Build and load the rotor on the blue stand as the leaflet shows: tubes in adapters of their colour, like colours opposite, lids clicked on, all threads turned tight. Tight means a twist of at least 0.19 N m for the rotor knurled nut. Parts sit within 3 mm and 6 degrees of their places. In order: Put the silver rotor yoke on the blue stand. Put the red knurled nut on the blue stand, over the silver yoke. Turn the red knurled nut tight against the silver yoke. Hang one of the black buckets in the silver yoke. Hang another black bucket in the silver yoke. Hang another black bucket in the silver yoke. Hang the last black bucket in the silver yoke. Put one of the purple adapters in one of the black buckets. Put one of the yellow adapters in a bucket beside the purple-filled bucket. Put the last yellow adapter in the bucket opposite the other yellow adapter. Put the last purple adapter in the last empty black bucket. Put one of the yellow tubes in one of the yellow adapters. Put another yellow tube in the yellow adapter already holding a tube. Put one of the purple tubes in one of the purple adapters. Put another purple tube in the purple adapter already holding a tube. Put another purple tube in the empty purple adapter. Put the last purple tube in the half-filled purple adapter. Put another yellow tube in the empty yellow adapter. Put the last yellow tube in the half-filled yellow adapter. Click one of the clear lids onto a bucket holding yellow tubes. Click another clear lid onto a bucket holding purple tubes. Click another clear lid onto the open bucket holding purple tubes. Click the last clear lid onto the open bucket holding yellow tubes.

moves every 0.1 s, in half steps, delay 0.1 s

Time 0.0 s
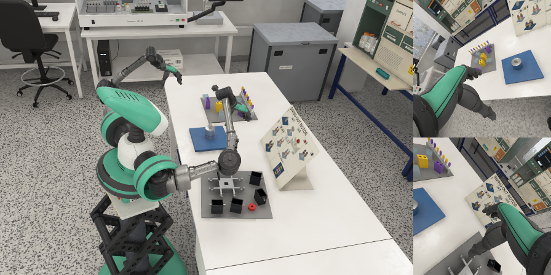C538 R550737592500600499584501555096t515488623i521606624m504606625r487607622l472604602e536729504 L462724655500600500416500446096t515512623i521394624m504394625r487393622l472396602e376729644

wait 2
Li501500500r500511501l500502501
Li502500500m501500500r500542494l502524507
Li502500500m502500500r502563467l506554496
Lr503551448l507561468
Lr502523457l504537454
Ll502511463
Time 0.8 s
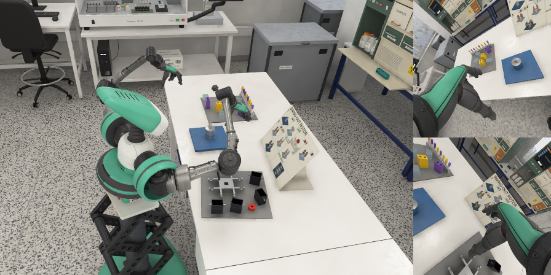C538 R550737592500600499584501555096t515488623i521606624m504606625r487607622l472604602e536729504 L462724655500600500416500446096t515512623i523394624m506394625r489457591l477450597e376729644

Ll500500484
Lr500499495l501500495
R499494498 L499494498r500500498
R499484498e496474493 L499484498r500500498e503492503
R499468498e491450486 L499470498r500500498e503478500
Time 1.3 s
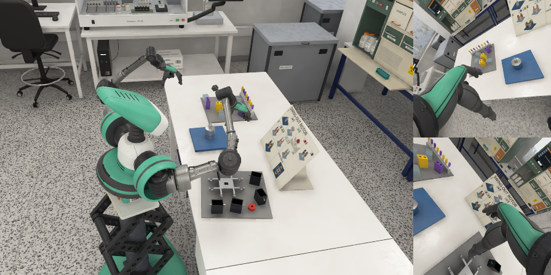C538 R550736592499600499584501555096t515488623i521606624m504606625r487607622l472604602e535727504 L462723655500600500416500446096t515512623i523394624m506394625r490460568l479461560e377729644

R497452497502500499500e487438487 L496458498r500500498e504468502
R496450498e488442492 L496450498502500499500e507464502
R497450500e486442493 L499450498e506460501
R500460500e491450495 L500458500e503462500
R503460500e491450495 L500460500e503462500
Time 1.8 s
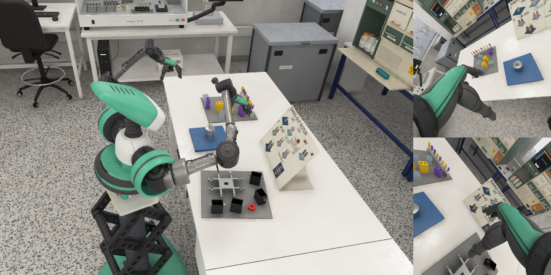C538 R549725592500600500584500555096t515488623i521606624m504606625r487607622l472604602e533714502 L462713655500600501416500446096t515512623i523394624m506394625r490460566l479461560e378721644

R501456502e491446495 L503458500e502458499
R500454500e491444495 L502454499e503456500
R499456498e491446495 L500454500e502456499
R500460500e492450496 L500460500e502460499
R500464500e493454498 L500462500e503464500
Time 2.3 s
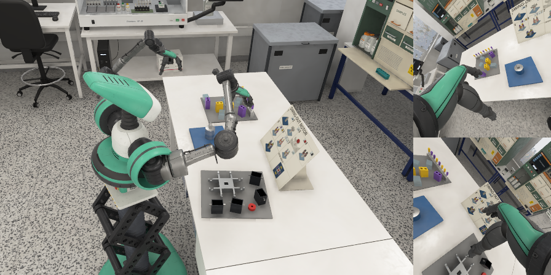C538 R550714592500600500584500555096t515488623i521606624m504606625r487607622l472604602e530701501 L462702655500600500416500446096t515512623i523394624m506394625r490460566l479461560e379710644

R501460502e493452498 L501460502e506464501
R503460500e495452497 L501460502e506462501
R502458499e495450497 L502458499e506462501
R502460499e495450497 L502458499498500501500e507462502
R500464500e495452497 L500464500e506466501
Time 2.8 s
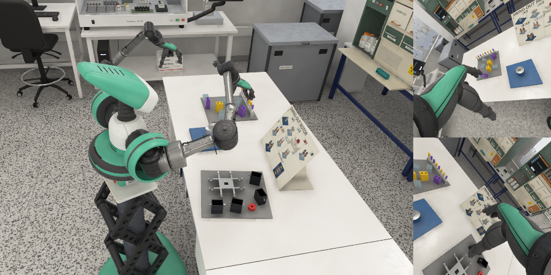C538 R550702592500600500584500555096t515488623i521606624m504606625r487607622l472604602e528686500 L462690655500600500416500446096t515512623i523394624m506394625r490460566l479461560e381699644

R500474500e497460497 L501474502e503476500
R500488500e500474497 Le501488502
hold
hold
hold
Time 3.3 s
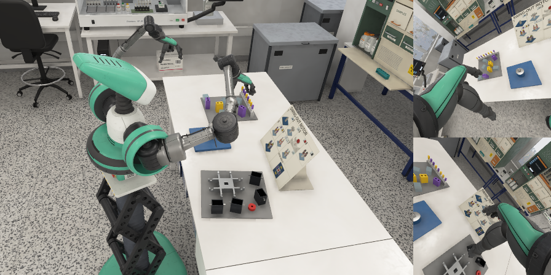C538 R550698592500600500584500555096t515488623i521606624m504606625r487607622l472604602e528680499 L462686655499600500416499446096t515512623i523394624m506394625r490460566l479461560e381696645

R500496500
R500496500500500500500
B500500498
B499500493
B497499486
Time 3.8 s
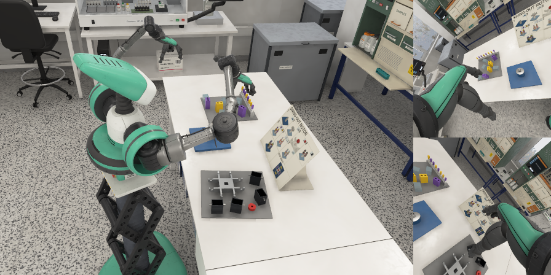C538 R550698592500600500584500554096t515488623i521606624m504606625r487607622l472604602e528680499 L463686655500600500416499446096t515512623i523394624m506394625r490460566l479461560e381696645

B496498479
B495498472
B494498466
B493498459
B492498453
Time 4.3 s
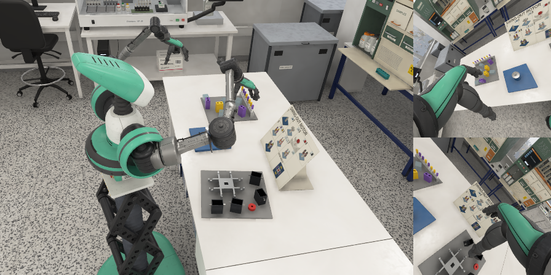C538 R554698578500600500589500546096t515488623i521606624m504606625r487607622l472604602e522680485 L473686649499600500411499454096t515512623i523394624m506394625r490460566l479461560e393696647

B491497447
B490497442
B489497437
B488497432
B488496427
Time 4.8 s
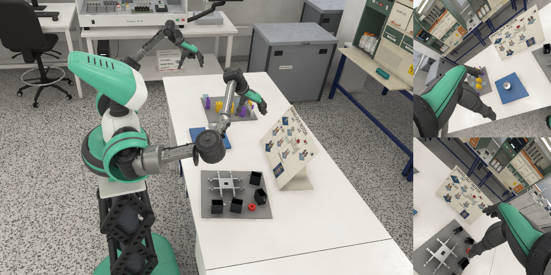C538 R559698547500600500596500527096t515488623i521606624m504606625r487607622l472604602e508680462 L494686634499600500404499473096t515512623i523394624m506394625r490460566l479461560e416696647

B487496423
B486496420
B485496417
B485496414
B485496412
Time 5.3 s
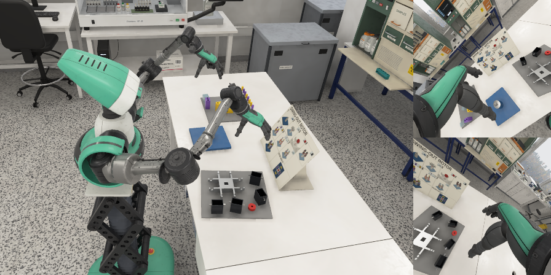C538 R555698509500600500600500502096t515488623i521606624m504606625r487607622l472604602e487680441 L514686609499600500400499498096t515512623i523394624m506394625r490460566l479461560e439696643

B485496411
B485495411
B485495410
B484496410
B484496411
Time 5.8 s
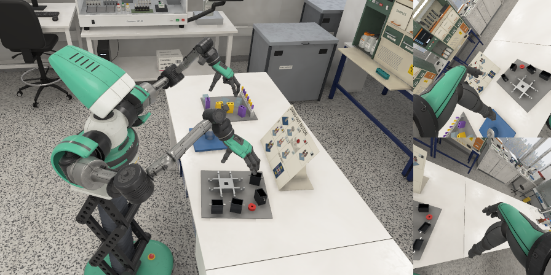C538 R538698464500600500596500471096t515488623i521606624m504606625r487607622l472604602e452680421 L530686572499600500405499530096t515512623i523394624m506394625r490460566l479461560e470696627

B485496413
B486496415
B485496417
B486496420
B487496423
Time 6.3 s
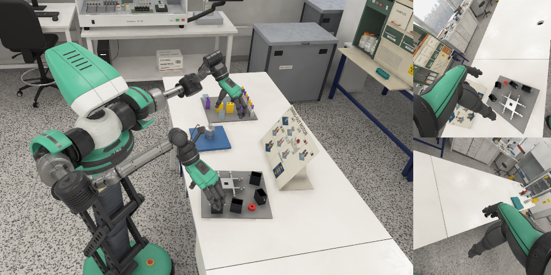C538 R507698427500600500582500443096t515488623i521606624m504606625r487607622l472604602e413680413 L533686532499600500418499557096t515512623i523394624m506394625r490460566l479461560e493696604

B488496427
B488496432
B489497437
B490497442
B491497447
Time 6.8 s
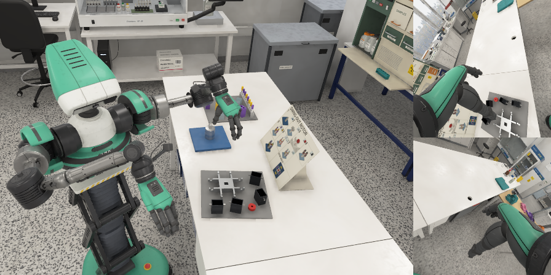C538 R475698405500600500565500424096t515488623i521606624m504606625r487607622l472604602e380680415 L527686500500600501435499576096t515512623i523394624m506394625r490460566l479461560e506696580

B492497453
B493498459
B494498466
B495498472
B496499479
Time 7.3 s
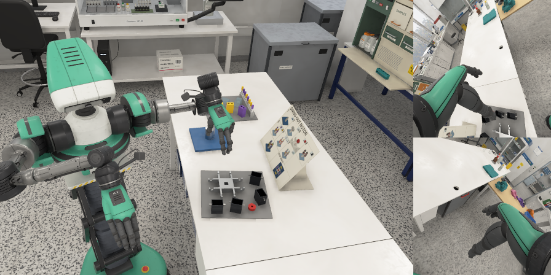C538 R451698396500600500551500414096t515488623i521606624m504606625r487607622l472604602e358680422 L518686481500600501449499586096t515512623i523394624m506394625r490460566l479461560e511696561

B498500486
B499500493
hold
hold
hold
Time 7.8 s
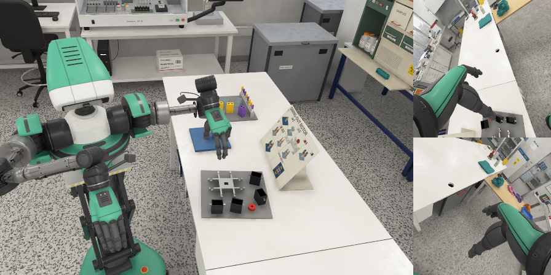C538 R446698394500600500548500412096t515488623i521606624m504606625r487607622l472604602e355680424 L516686477500600501453499588096t515512623i523394624m506394625r490460566l479461560e512696558

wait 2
L499500498
L499502496
L497506490499502498500
L494510484e504512486
L493512479499502498500e504518483
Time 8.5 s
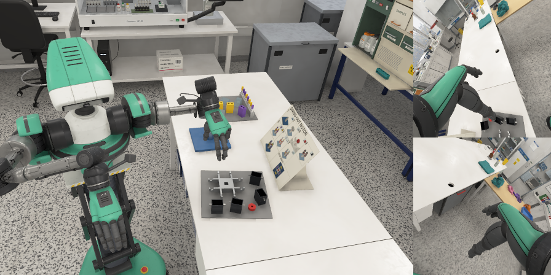C538 R446698394500600500548500412096t515488623i521606624m504606625r487607622l472604602e355680424 L516687475500600500453500588096t515512623i523394624m506394625r490460566l479461560e512696558

L491516476499502498500e506518479
L491520474497502497500e502518480
Re500504500 L491524471496502498500e502526477
L490528469496502501500e502534477
L490530469494502502500e500536472
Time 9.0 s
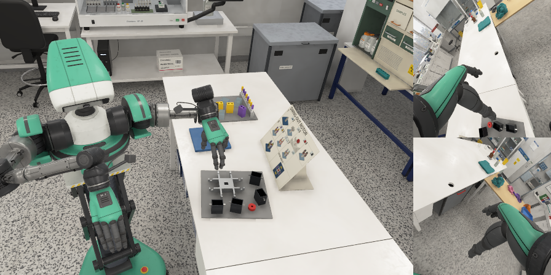C538 R446698394500600500548500412096t515488623i521606624m504606625r487607622l472604602e355681424 L514692469502600498455503589096t515512623i523394624m506394625r490460566l479461560e513701553

L490536469494502502500e498544473
L494540471493500504500e496552480
L497546474491498505500e493558482
L501548479491494508500e489564483
L504552483490492510500e484570490
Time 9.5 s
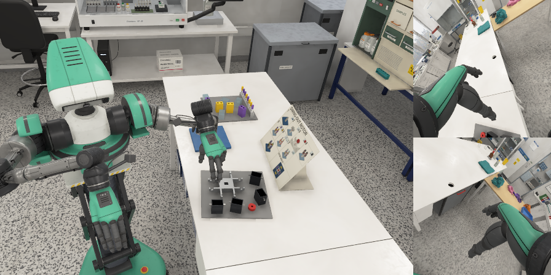C538 R446698394500600500548500412096t515488623i521606624m504606625r487607622l472604602e355680424 L512702461498600491454507589096t515512623i523394624m506394625r490460566l479461560e512713547

L511556491489488512500e479572497
L517564499489484512500e474576506
L523568509492480512500e469578513
L531570521493478514500e464576519
L537576532496474514500e458574527
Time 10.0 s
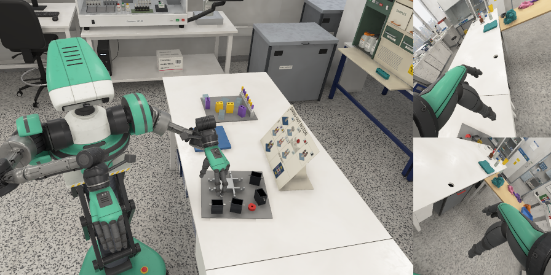C538 R446698394500600500548500412096t515488623i521606624m504606625r487607622l472604602e355680424 L516717460489598481442509581096t515512623i523394624m506394625r490460566l479461560e506732547

L543582545497470513500e452572537
L546582558499466511500e447564546
L549586571502462512500e442558553
L549584584505460509500e441548557
L547584598508460506500e440540562
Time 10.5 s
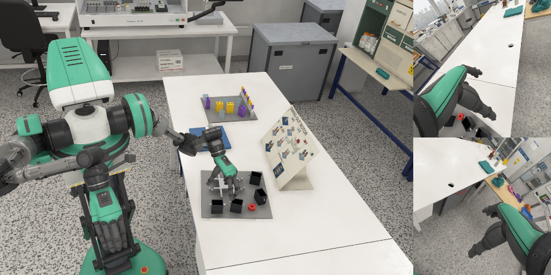C538 R446698394500600500548500412096t515488623i521606624m504606625r487607622l472604602e355680424 L529741477485595474418503557096t515512623i523394624m506394625r490460566l479461560e490753560

L543578609511460504500e440532565
L539572616514460501500e438524564
L534564620516462500500e440514562
L529556624517464499500e443506563
L522546624519466498500e447500559
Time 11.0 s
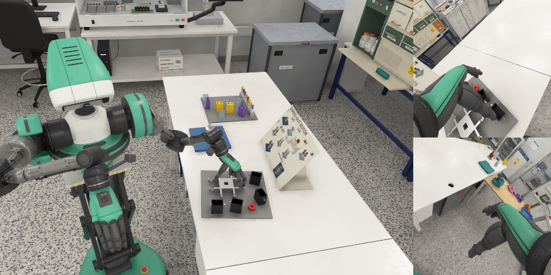C538 R446698394500600500548500412096t515488623i521606624m504606625r487607622l472604602e355680424 L538757504491597479404497529096t515512623i523394624m506394625r490460566l479461560e476758573

L517536618519468498500e451494554
L512528609519472498500e456490547
L507520600517474496500e459488542
L503514588516478494500e465488536
L501508574515482496500e473490530
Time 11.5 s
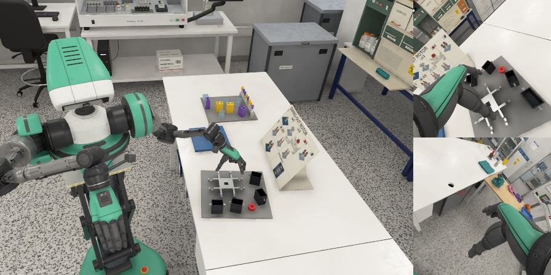C538 R446698394500600500548500412096t515488623i521606624m504606625r487607622l472604602e355680424 L541766534497600492400498502096t515512623i523394624m506394625r490460566l479461560e463757587

L501502558512488498500e481490524
L500500541509490498500e486492517
L499500524
L500500510
hold
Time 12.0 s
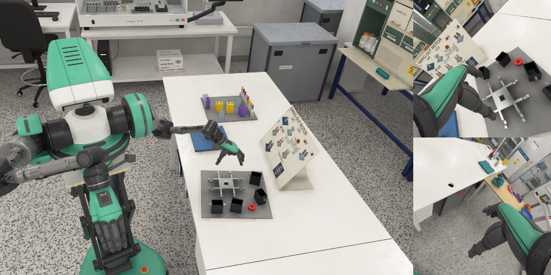C538 R446698394500600500548500412096t515488623i521606624m504606625r487607622l472604602e355680424 L542766546500600500400500493096t515512623i523394624m506394625r490460566l479461560e457755592

hold
hold
L499520498t500498500i500505501m500502500
L497540500t500495501i500508501m500505500
L497556500
L499562498t500494501m500505500
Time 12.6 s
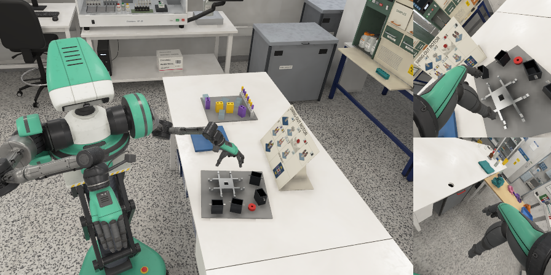C538 R446698394500600500548500412096t515488623i521606624m504606625r487607622l472604602e355680424 L541772546500600500400500493094t515509624i523401625m506397625r490460566l479461560e454756592

L499566498502500499500t500498501m500501500
L499566498t500492502i500504501m500504501r500500499l500500499e476504502
L497566500t500498500i501500500m500502500e477502501
L497568500t500495501i500503501m500503500
L499568498500500500500t500489501i500506501m500506500r500499498l500499498
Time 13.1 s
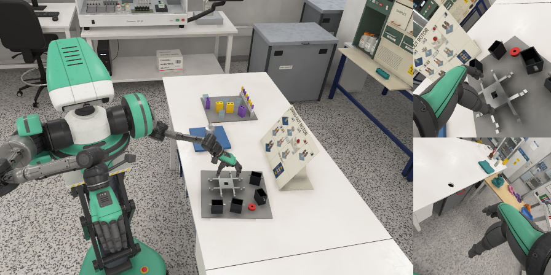C538 R446698394500600500548500412096t515488623i521606624m504606625r487607622l472604602e355680424 L541787545500600501400500493083t515502626i523405626m506402626r490460566l479461559e449758592

L499564498t501480501i499510501m500510500r500500497l501500497
L499556498t500485500i500507500m500507500r500500497l501499497
L497544500t500512498i501493499m500495500r500500502l500500502
L497538503t501517498i501490499r500500502
Lt502519498i500491499r500500502l500501502
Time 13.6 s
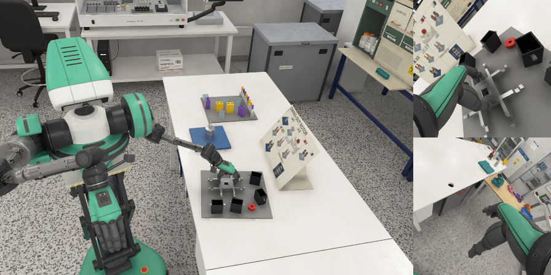C538 R445698394500600500548500412096t515488623i521606624m504606625r487607622l472604602e355680424 L541799545500600500400500493068t513490625i524408626m506406626r490460564l479461558e446759590

Lt503520497i500497499r500500501l500500501
Lt501503499
Lt500497501
hold
L497494500t500497501
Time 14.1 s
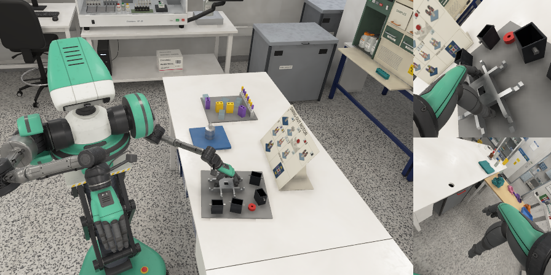C538 R446698395500600500548500412096t515488623i521606624m504606625r487607622l472604602e355680424 L541804545500600501400500493089t515507624i524402625m506403626r490460566l478461559e445760589

L499494498
L500496500
hold
hold
hold
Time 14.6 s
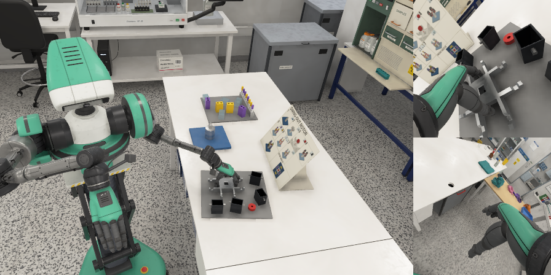C538 R446698394500600500548500412096t515488623i521606624m504606625r487607622l472604602e355680424 L541803545500600501400500493086t515504625i524402625m506403626r490460566l478461559e444760590

Li500503501m500501500
Lt500496500i500506501m500504500
Li500505500
Lm500504500
Lt499497500i500503500m500504500
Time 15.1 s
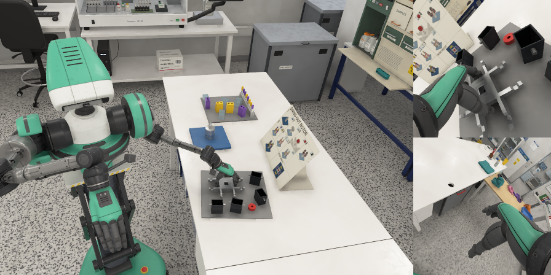C538 R446698394500600500548500412096t515488623i521606624m504606625r487607622l472604602e355680424 L540803545500600501400500493079t516501625i524407626m506406626r490460566l478461559e444760590

Lt499497500i500505500m500505500
Lm500505500
Lt500497500i500499500m501500500
hold
Lt500498500
Lt500498500
Lt500497500
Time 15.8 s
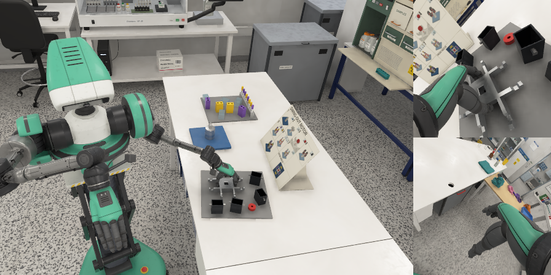C538 R446698394500600500548500412096t515488623i521606624m504606625r487607622l472604602e355680424 L541803545500600501400500493072t515496625i524408626m507409626r490460566l478461559e444760589

hold
Lt500502500
Lt500495500i500503500m500504499r500500499
Lt501486499i499507500m499508499r500500497l501500497
L500498500t501478499i499511501m499511499
L500482500r500500497
L501460504t501478498i500512500m500513499r500500497l501499498
L512434521l501499498e518484519
L526418544500498500500r500500497l500500498e525478524
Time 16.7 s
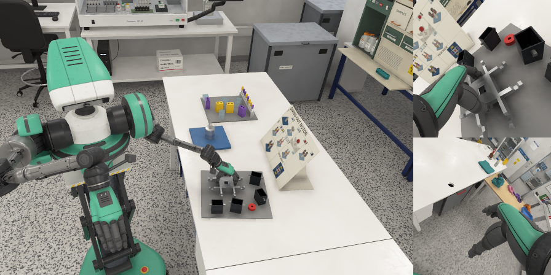C538 R446698394500600500548500412096t515488623i521606624m504606625r487607622l472604602e355680424 L541800546500600501400500493067t515493625i524410626m506410625r490460562l479460556e445760590

L539426566r500500497l500500498e525476524
L546448584500496500500e521476522
L543468597r500499498l500499498e512478521
L537474602500496500500e505480522
L520476606502496499500e491480523
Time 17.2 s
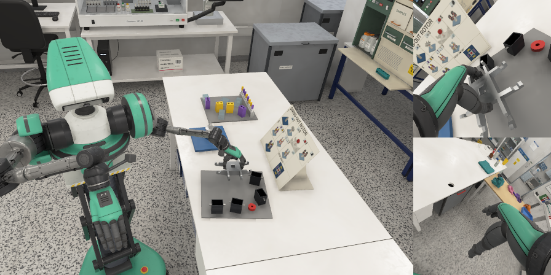C538 R446698394500600500548500412096t515488623i521606624m504606625r487607622l472604602e355680424 L550786563499600500400500491067t515494625i524411626m507411626r490460558l479460553e450754596

L501474608502496499500r500499499l500499499e478480523
L483472608502496499500e465480524
L472470604500494500500e459480523
L463470600r499499499l500500499e455480521
L459468598500496500500e456490510
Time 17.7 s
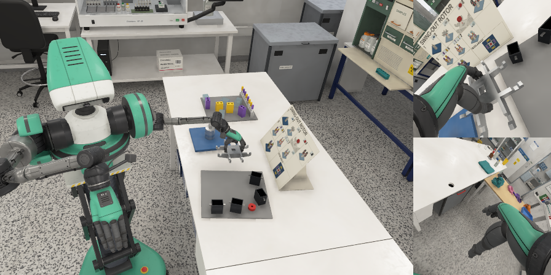C538 R446698394500600500548500412096t515488623i521606624m504606625r487607622l472604602e355680424 L550780590500600501401500487067t515494625i524411626m507411626r490459557l478458552e444749601

L454470598502496499500e459504495
L450470596500496500500e461502496
L447470593500496500500
L446468591500496500500e470498499
L444468593500496500500e478504495
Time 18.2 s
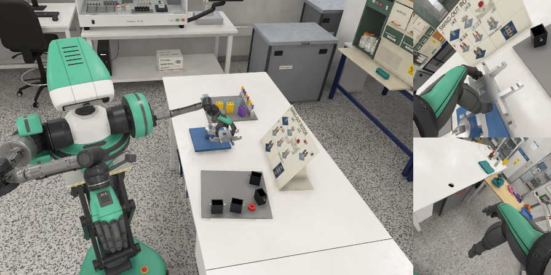C538 R446698394500600500548500412096t515488623i521606624m504606625r487607622l472604602e355680424 L538773615500600500401500484067t515494625i524411626m507411626r490458556l478458551e433747602

L446470591500496500500e490510490
L446472591501496502500e495504497
L449472589501496502500e505506496
L456482572501496502500e506504498
L470498551
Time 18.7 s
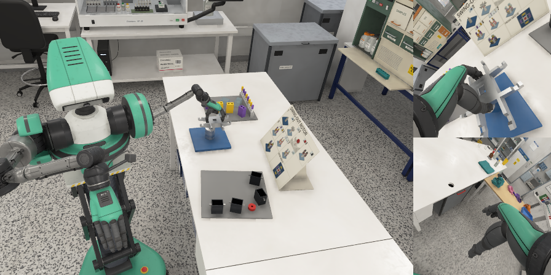C538 R446698395500600500548500412096t515488623i521606624m504606625r487607622l472604602e355680424 L524767639500600501402500480067t515494625i524411626m507411626r490458556l478458551e430749601

L483506527
L493504511
L499500498
hold
hold
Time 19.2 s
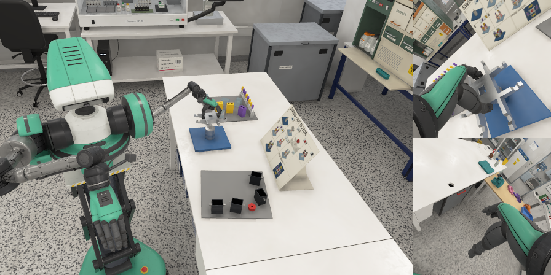C538 R446698395500600500548500412096t515488623i521606624m504606625r487607622l472604602e355680424 L520768647499600501402500479067t515494625i524411626m507411626r490458556l478458551e430749601

hold
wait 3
L502498499
hold
hold
hold
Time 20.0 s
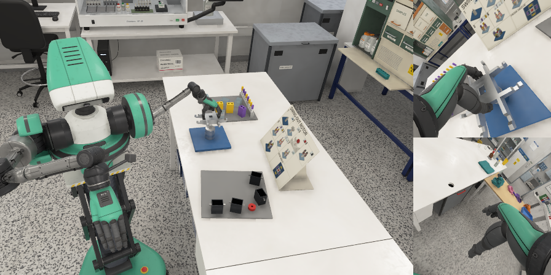C538 R446698395500600500548500412096t515488623i521606624m504606625r487607622l472604602e355680424 L520769646499600501402499479067t515494625i524411626m507411626r490458556l478458551e431749600

L502496499502498499500
L502498499504498499500
L500500497
L499500498
L499506498
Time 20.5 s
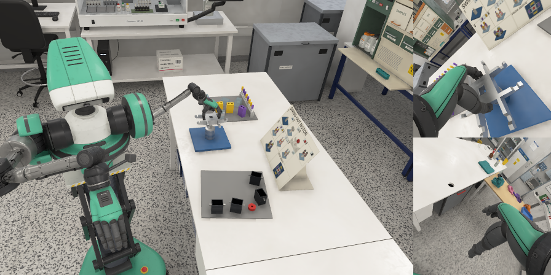C538 R446698395500600500548500412096t515488623i521606624m504606625r487607622l472604602e355680424 L520769646500600503402500478067t515494625i524411626m507411626r490458556l478458551e430750600

L499512498
L499518498
L499522498
L499526498
L499526498
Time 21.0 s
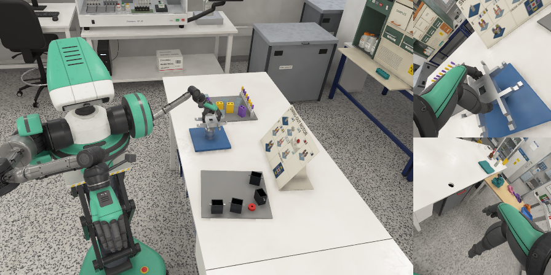C538 R446698395500600500548500412096t515488623i521606624m504606625r487607622l472604602e355680424 L521776646500600502402500478067t515494625i524411626m507411626r490458556l478458551e430752598

L499524498
L499522498502500499500
L499514498
L499506498
hold
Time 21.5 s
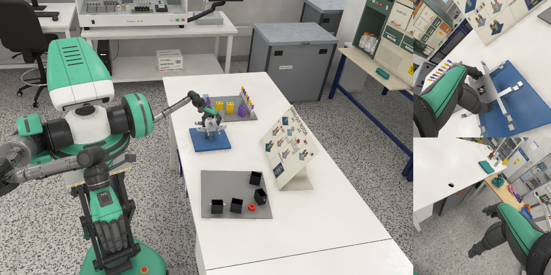C538 R446698395500600500548500412096t515488623i521606624m504606625r487607622l472604602e355680424 L521781646500600503402501478067t515494625i524411626m507411626r490458556l478458551e429754596

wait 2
L500498500t501488499i499505500m500506499
L500496500t500499500i500500501m500501500
L499494498t500501500i500499500m500499500
L499488498t500501500i500498500m500498500
L499474498t500501500m500498500
L501458494500502500500t500502500i500497500m500497500
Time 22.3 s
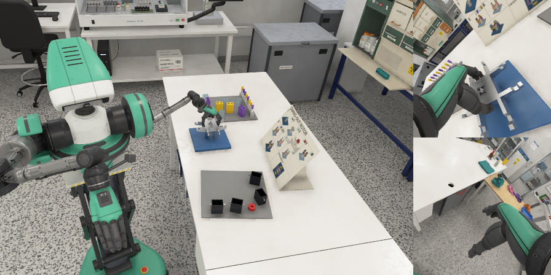C538 R446698394500600500548500412096t515488623i521606624m504606625r487607622l472604602e355680424 L520780646500600503402501478072t515496624i524409626m507409626r490458556l478458551e429753597

L511450470500512500500t500506500i500495500m500495500r500500503l500501503
L521456441498524501500t500506500r500501504
L529476419498534501500r501503505l501502506
L531498412500538500500r500501505
L534510410500538500500r500500504l500500503
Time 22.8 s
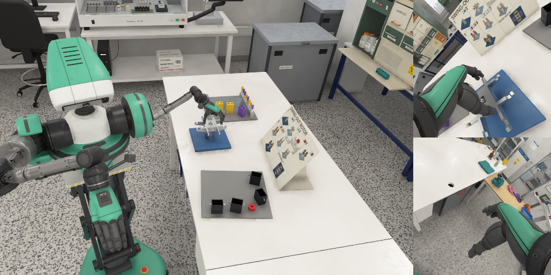C538 R446698394500600500548500412096t515488623i521606624m504606625r487607622l472604602e355680424 L524771636500600503400501493083t515502624i524404626m507404626r490459560l478460554e430751599

L534510410498538501500r500499503l500500502
L533510408498538501500r500500502
L533510408497538500500r500500502l501500501
L533510408499538498500l501500501
L533510408500538500500
